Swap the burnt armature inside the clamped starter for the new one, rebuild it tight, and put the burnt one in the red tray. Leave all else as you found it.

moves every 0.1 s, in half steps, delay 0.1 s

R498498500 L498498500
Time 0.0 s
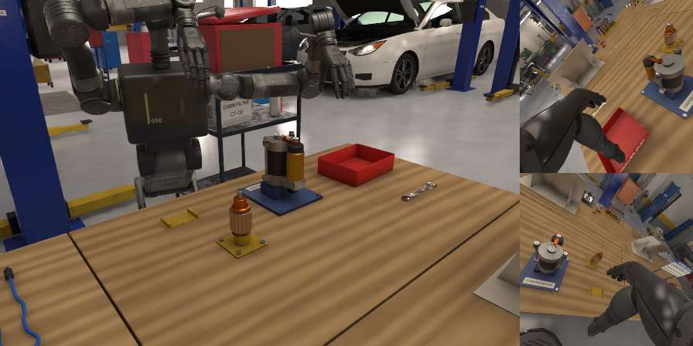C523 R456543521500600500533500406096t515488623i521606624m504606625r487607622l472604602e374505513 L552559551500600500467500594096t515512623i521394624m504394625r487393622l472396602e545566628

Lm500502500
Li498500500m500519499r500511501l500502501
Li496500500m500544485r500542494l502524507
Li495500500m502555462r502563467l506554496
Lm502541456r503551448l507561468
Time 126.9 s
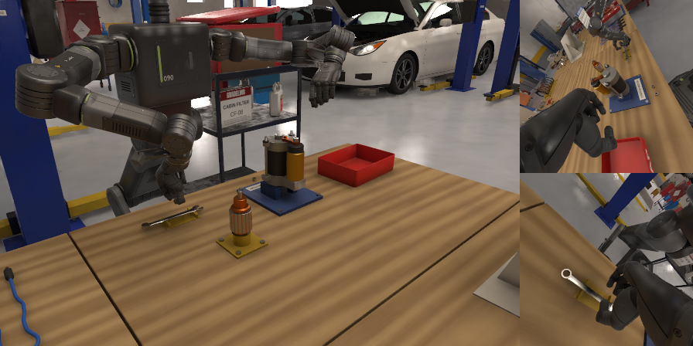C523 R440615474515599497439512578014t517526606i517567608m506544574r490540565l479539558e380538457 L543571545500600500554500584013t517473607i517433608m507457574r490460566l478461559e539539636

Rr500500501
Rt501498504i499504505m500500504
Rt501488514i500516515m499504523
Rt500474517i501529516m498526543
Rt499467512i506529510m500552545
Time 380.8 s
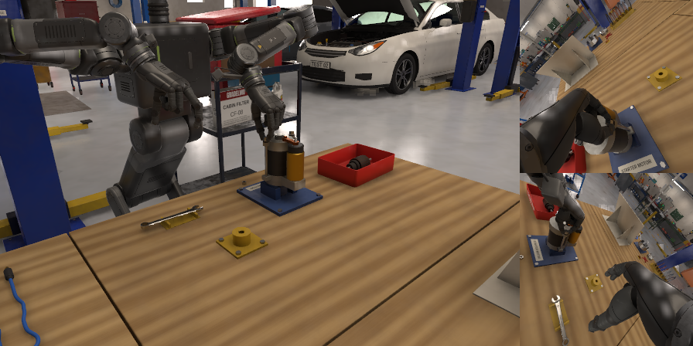C523 R448558467500600500597500476092t515493624i524600625m506600625r490540566l478539559e346513467 L500580502502600499434502576001t515465624i516442625m506456565r490459558l478460552e532510584

L502500502500588502500i502512496m500499499r500499499l500499499
L502498502500576502500
L502498502500568502500e507506519
L502498502498564502500
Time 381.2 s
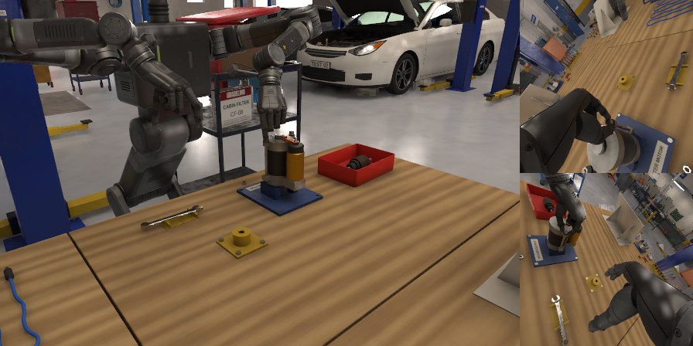C523 R448558467500600500597500476092t515493624i524600625m506600625r490540566l478539559e346513467 L500580503500600499503501600001t515464624i516441625m506455563r490458556l478458551e536511595

L502498500498564500500e510548504
L500498500500570500500e511580498
L500498500500574500500e504598486
L500498502500580500500e493600468
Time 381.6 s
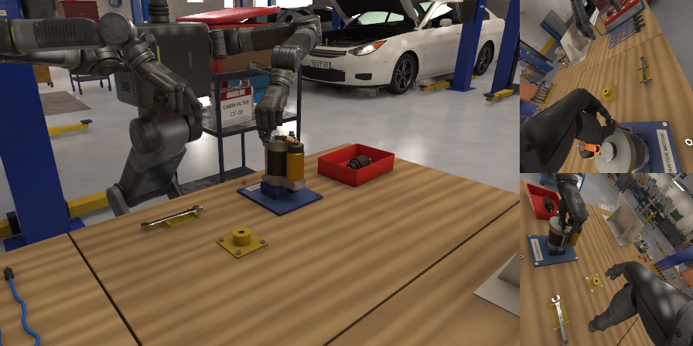C523 R448558467500600500597500476092t515493624i524600625m506600625r490540566l478539559e346513467 L500580502499600499549501587001t516464624i516441625m506455563r490458556l478458551e538520596

L500498502500596500500e477584440
L500500502500610500500
L500500502500616500500
L500498502500598500500t501493498i501508498r500499500
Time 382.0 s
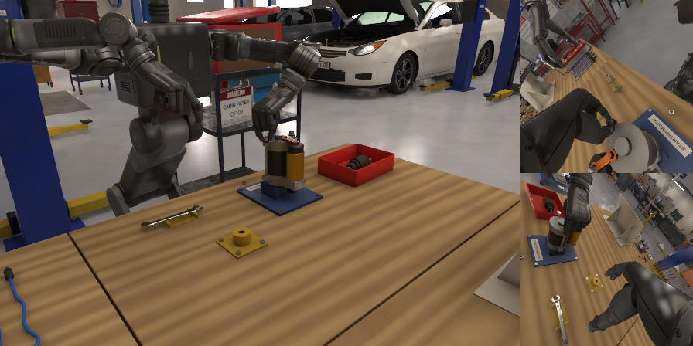C523 R448558467500600500597500476092t515493624i524600625m506600625r490540566l478539559e346513467 L501580502498600500592502538001t516464624i516441625m506455563r490458556l478458551e534536585

L500498502500556500500t500499500i500501500r500499500
Lt500501500i500499500r500501500
Lt499501500i500498500r500501500
L499498504500482498500t499501500i500498500e510494514
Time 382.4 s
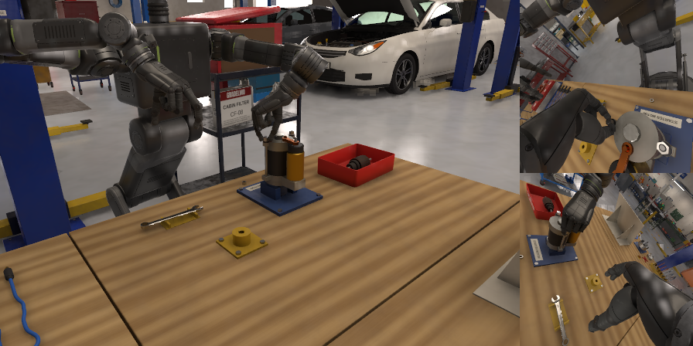C523 R448559467500600500597500476092t515493624i524600625m506600625r490540566l478539559e346513467 L500580502497600500600503494003t517466624i516440625m506455563r490458556l478458551e527537573

L500500502500440498500t500502500i500498500
L501500504500402498500t500502500e548494591
L501498506500386500500t500502499
L501498506498390500500e537468589
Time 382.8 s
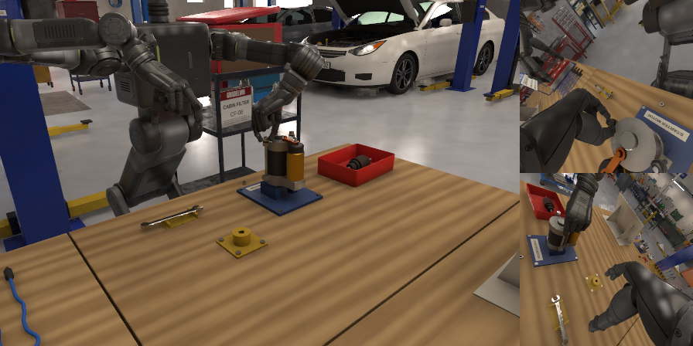C523 R448559467500600500597500476092t515493624i524600625m506600625r490540566l478539559e346513467 L501580502499600500595501532006t516468624i516438625m506455563r490458556l478458550e533536583

L500498502498404500500t499502500i499499500m500501504r500501502l501502502
L498496502498418500500i499499500m500501505l501503503
L498498502500422502500
L498498502500424502500i500499500m500500505r499500504l500500504e502478511
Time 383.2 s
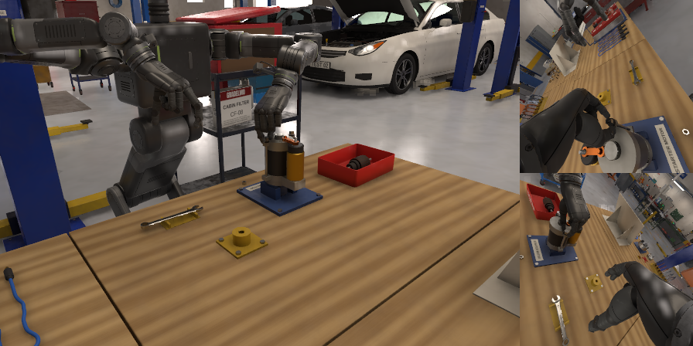C523 R448558467500600500597500476092t515493624i524600625m506600625r490540566l478539559e346513467 L501580502500600499557501582009t516470624i516437625m506456565r491459557l478460552e539529596

L500498502500424500500m500500505r500501504l500500503
L499498504498420500500m500500505l500501503
L500498502498412500500t500501500m500500502r500500502l500500502
L500498500498406500500m500500502r500500502l501500502
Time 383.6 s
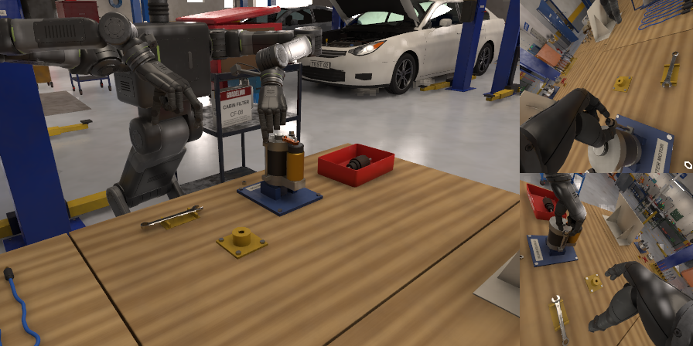C523 R448558467500600500597500476092t515493624i524600625m506600625r490540566l478539559e346513467 L500580503500600499498501600010t515471624i515435626m507457572r490460562l478461556e539525597

L500496500500396500500r500500502
L500498500500388500500r500500502l501500502
L500498500500384500500m500500501r500500502e449504399
Re500508498 L500498502500384498500l500500501e443494400
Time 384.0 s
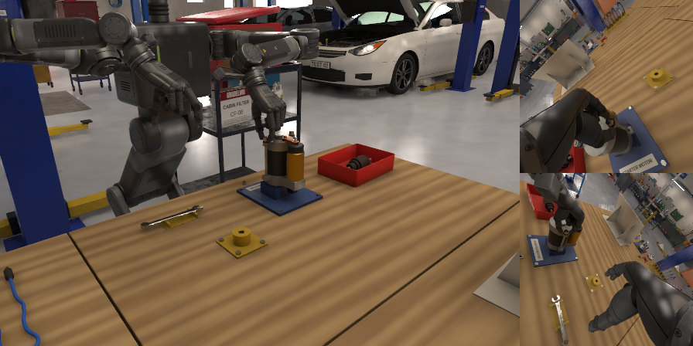C523 R448558467500600500597500476092t515493624i524600625m506600625r490540566l478539559e346513467 L501580502501600498431502573011t515471624i515435626m507457573r490460564l479461558e534527583

L499498504502384498500r500500501e436466407
L499500504502384500500e429442414
L500498502502384500500e425434423
L502496502502382500500t500498500i500502500
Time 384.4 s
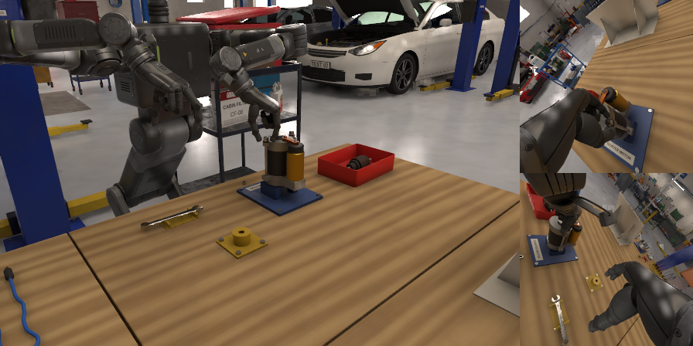C523 R448559467500600500597500476092t515493624i524600625m506600625r490540566l478539559e346514467 L500580502502600499400502498010t515471624i515435625m507457574r490460565l479461559e521521564

L502496502500386500500t500496500i500504500e447508451
L501500504500390500500t500496500i500505500e452502460
L500498502500428500500t500496500i500505500
L498496502500472500500t500496500i500505500
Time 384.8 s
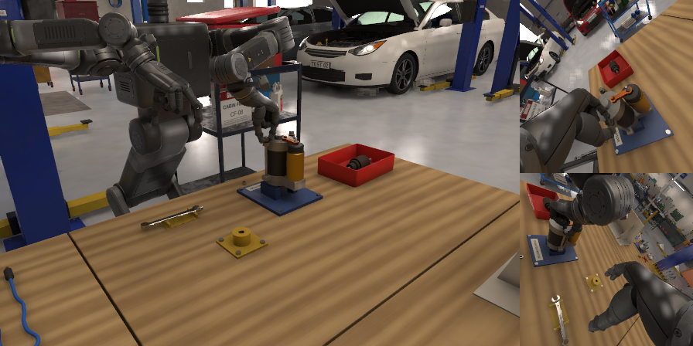C523 R448559467500600500597500476092t515493624i524600625m506600625r490540566l478539559e346513467 L501580502502600502434502425005t515468624i516439626m507457574r490460565l479461559e509518554

Lt500496500i500501500
L499498504500504500500t500501500i500503499
L499500504500538500500t500496498i501508497e513502510
L499500504500580500500t501490497i502513496m500500497r500500498l500499498e532504525
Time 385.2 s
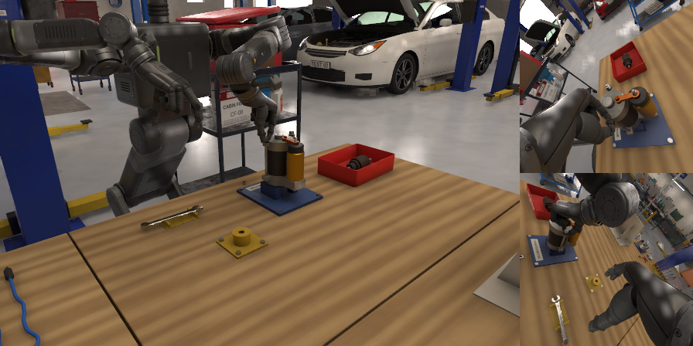C523 R448558467500600500597500476092t515493624i524600625m506600625r490540566l478539559e346513467 L500580502502600502444503417003t515466625i515440626m507457574r490460565l479461559e507518553

L500498502498604502500t501486495i503516494r500500497l501500497e539482535
L500498502500606500500i503515495m500500497l501500497e538454544
L500498502500606500500m500500497r500500497l501499497
L499498504500606500500m500500497r500500497l500500498
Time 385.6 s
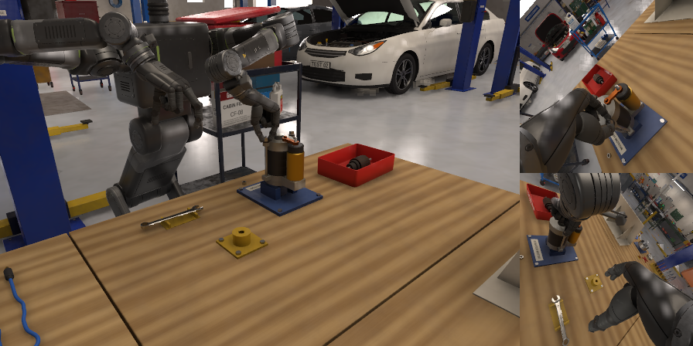C523 R448558467500600500597500476092t515493624i524600625m506600625r490540566l478539559e346513467 L501580502502600501405502469001t515465624i516442625m507456571r491460563l479461557e514514559

L499498504500608500500m500500497l500500498
L502498502500608500500m500500497r500500497l500500498
L502498502500606502500
L499498504500606502500m500500497r499499498l500499498e549498587
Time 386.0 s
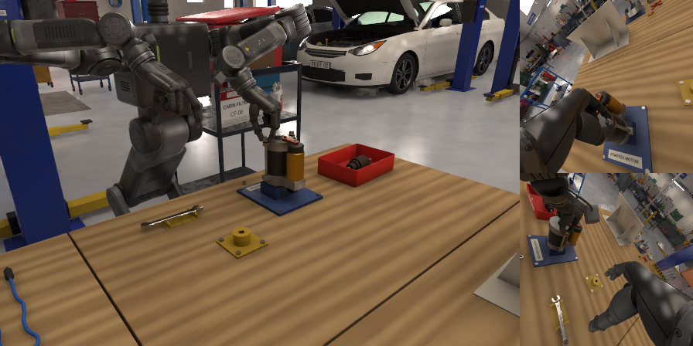C523 R448558467500600500597500476092t515493624i524600625m506600625r490540566l478539559e346513467 L501580502502600499411502545001t515465624i517442626m507456567r491460560l479461554e525509573

L499498504500606500500
L499498504500604500500e534502578
L499500504500594502500m500499498r500499499l500499499
L499498504500578502500
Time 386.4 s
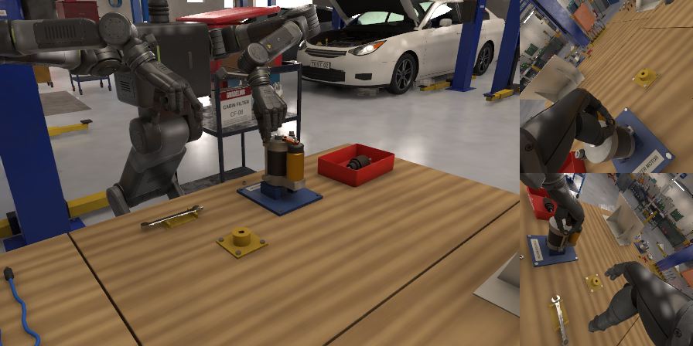C523 R448559467500600500597500476092t515493624i524600625m506600625r490540566l478539559e346513467 L500580502502600499467502595001t515465623i517442626m507456565r490459558l479460552e534510590

L501498504500570502500
L502498502500566502500t502488496r500499499l500499499
L502498502500564502500
L500498502500564502500e512566504
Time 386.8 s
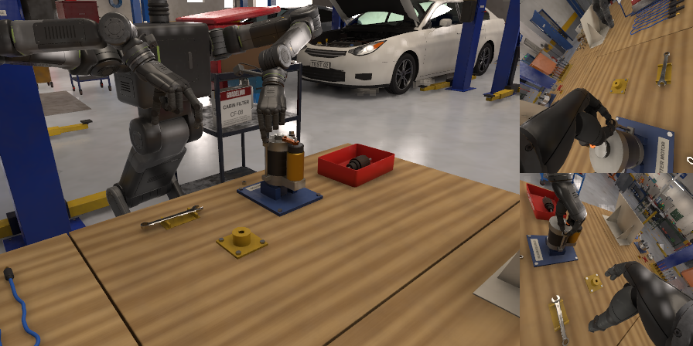C523 R448558467500600500597500476092t515493624i524600625m506600625r490540566l478539559e346514467 L500580502501600498520502598001t516465623i517442626m507455563r490458557l478459551e537511596

L499498504500550502500
L501498504500526502500t499489497i501512496r500499499e504544499
L504498503500508500500t499491497i500510496
Lt499490497i501511496
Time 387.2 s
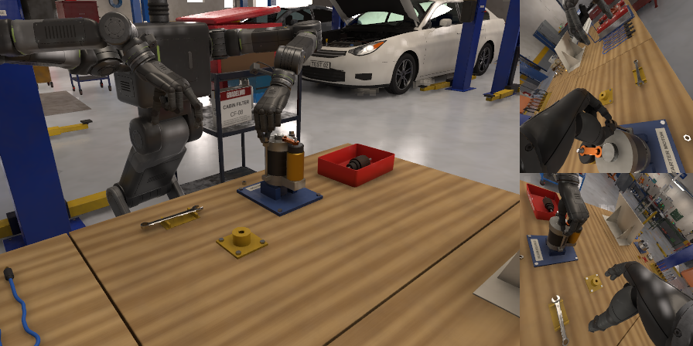C523 R448559467500600500597500476092t515493624i524600625m506600625r490540566l478539559e346513467 L500580502498600498552503585001t517465624i517443626m507455563r490458556l478458551e538522596

L504498501t500488496i502513495
L504498501500514498500
L504498501500542498500
L506500501500564500500t499488496i502513495
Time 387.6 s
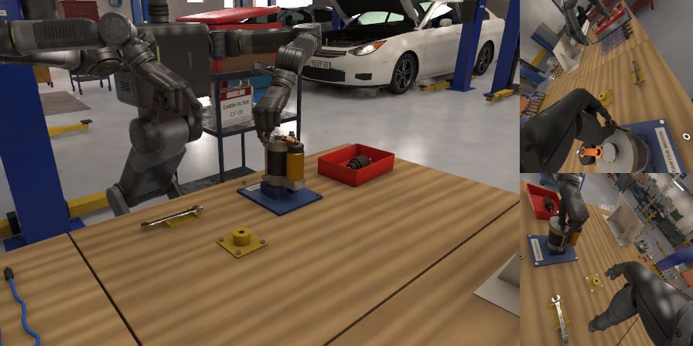C523 R448558467500600500597500476092t515493624i524600625m506600625r490540566l478539559e346514467 L500580503498600498556502583001t517465624i517443625m507455563r490457556l478458551e538524596

L504500501500572500500e485530455
L504498501500558500500
L504498501500530500500
Lt495489496
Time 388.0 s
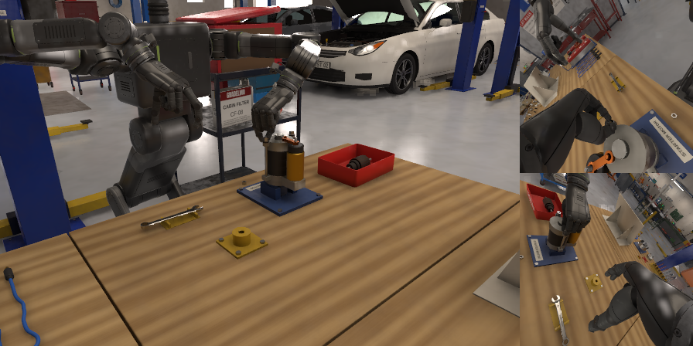C523 R448558467500600500597500476092t515493624i524600625m506600625r490540566l478539559e346513467 L500580503497600499586503550000t520464623i517443625m507455563r490457556l478458551e536530588

hold
Lt494489496i502514495
L504498499500498498500t497495499i501507498
Lt500501500i500501500
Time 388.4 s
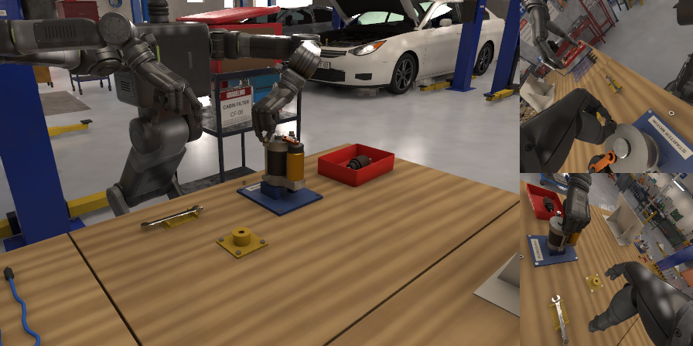C523 R448558467500600500597500476092t515493624i524600625m506600625r490540566l478539559e346513467 L500580503497600499588503547000t520464623i517443625m507455563r490457556l478458551e536531588

L502498500500498498500i500499500
L502500500t500501500i500499500
L502486500t499502500i500498500
L502462502t499503500i500498500
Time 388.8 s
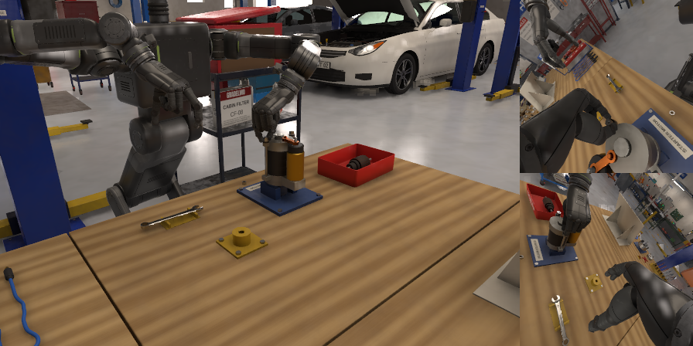C523 R448558467500600500597500476092t515493624i524600625m506600625r490540566l478539559e346513467 L500580502498600499588503548003t521466624i516441626m507455563r490457556l478458551e536530588

L496454510500498498500t497505500i499494499m500500502r500501504l500502503
L489468520500492498500t496504500i499495499m500501507
L480494535500484500500i499496500m500500505r500502507l501502506
L474520551500476500500t497501500m500500503r500501504e518488555
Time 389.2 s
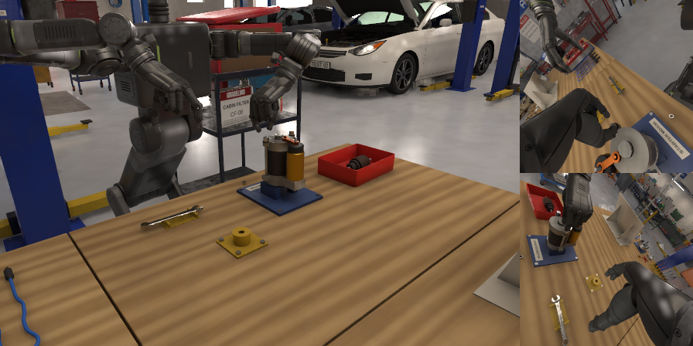C523 R448559467500600500597500476092t515493624i524600625m506600625r490540566l478539559e346513467 L499573504499600499586502552010t518471624i516435625m507456567r490458559l478460553e536527589

L463540565500470498500m500502504e518490566
L455550580500464498500m499502504r500500502l500500502e515492571
L450562583502460500500
L453572580502460500500m500499502r500500502l500500502
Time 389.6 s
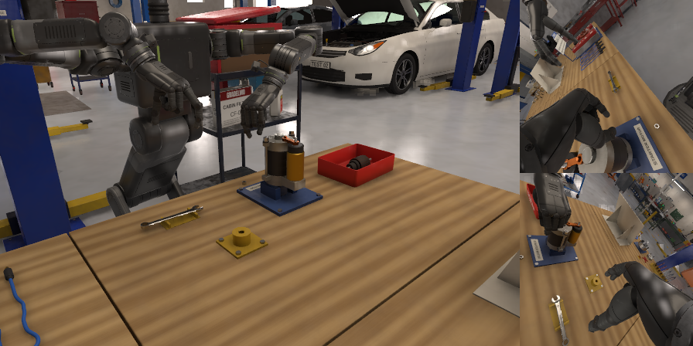C523 R448558467500600500597500476092t515493624i524600625m506600625r490540566l478539559e346513467 L491583519500600499571500570010t516471624i515434626m506458572r490459563l479461558e540525603

L459580564500462500500r500500502
L470584546500466500500
L484588526500472500500m500499501
L494592513500476500500
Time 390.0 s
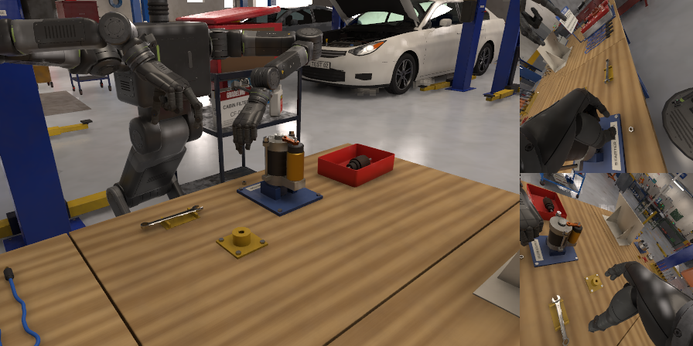C523 R448558467500600500597500476092t515493624i524600625m506600625r490540566l478539559e346513467 L484600531500600500551500586011t516472624i515434626m507457573r490459566l478461559e541529611

L499586504500480500500
L502572500500484500500
L502548500500488500500
L500520502
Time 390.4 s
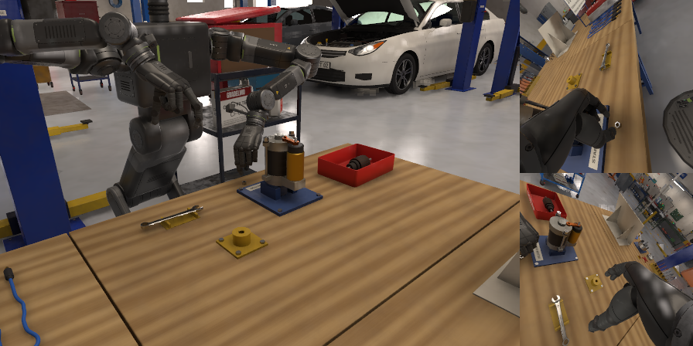C523 R448558467500600500597500476092t515493624i524600625m506600625r490540566l478539559e346513467 L483617531500600501539500592011t516472624i515434626m507456574r490459566l478461559e540543612

hold
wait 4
L502500500
hold
hold
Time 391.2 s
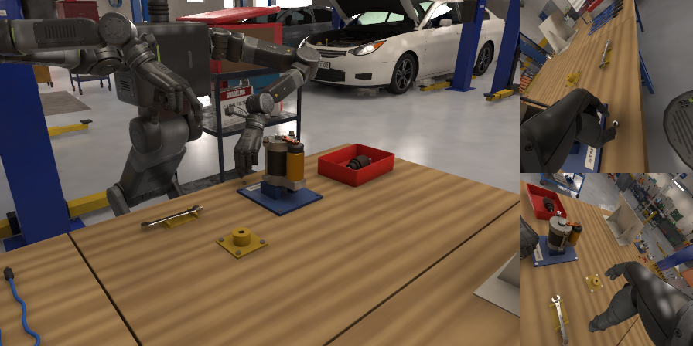C523 R448558467500600500597500476092t515493624i524600625m506600625r490540566l478539559e346513467 L483618531500600500538500593011t516472624i515434626m507456574r490459566l478461559e540546612

hold
L500514500498504500500e499502492
L498530500498508500500
L498534502
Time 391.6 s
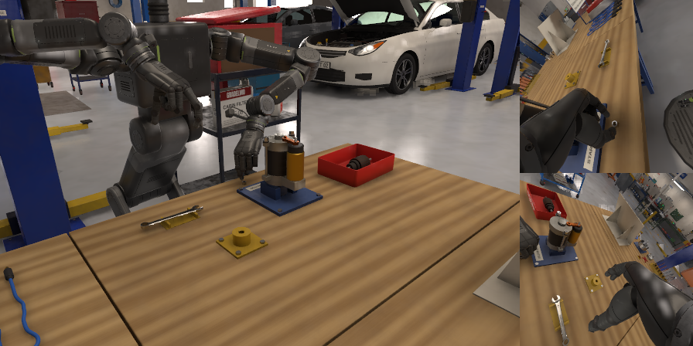C523 R448559467500600500597500476092t515493624i524600625m506600625r490540566l478539559e346513467 L483621531500600500539500592011t516472624i515434626m507456574r490459566l478461559e540546612

L500528502500502500500
L500518502
Lt500499501i500503500
Lt499497500i500505500
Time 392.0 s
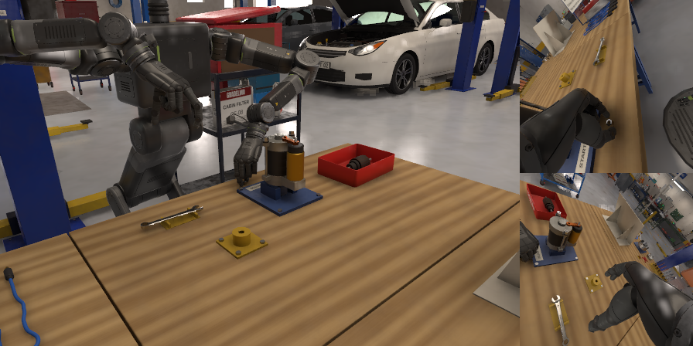C523 R448558467500600500597500476092t515493624i524600625m506600625r490540566l478539559e346513467 L483625531500600499541501591011t516472624i516435625m507456574r490459566l478461559e539549610

Lt499496500
Lt500495500i501506500
Lt500496500i501507500
Lt500496500i501507499
